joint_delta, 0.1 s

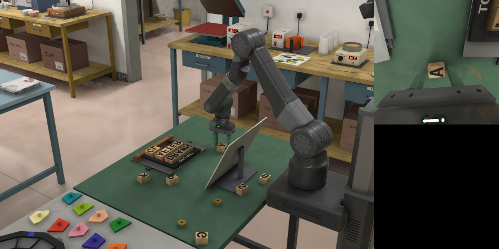R joints 10 52 90 0 38 -105, 534 -146 31, 0 0 -100, 99 11 0, 54. Torso joints 533. Base. Camera -433 1418 1024, 54 -72 -43, -81 -59 -2

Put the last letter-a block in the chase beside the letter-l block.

R500500500500500497500 B500500500
